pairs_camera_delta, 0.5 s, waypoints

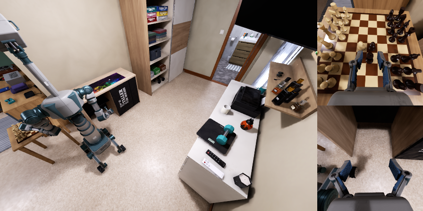R -856 129 1763, -61 19 77, 55 -60 59, 96. L -1595 254 1326, -60 11 79, 62 -56 55, 40. Base. Camera 1789, 0 -70 -71

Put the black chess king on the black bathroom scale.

R: position x=+0 y=+0 z=+0 | L: position x=-6 y=+0 z=+8 rotation rx=+0.0 ry=+0.3 rz=+0.3 grip=-40 | base forward=+0 left=+0 turn_left=+0.0
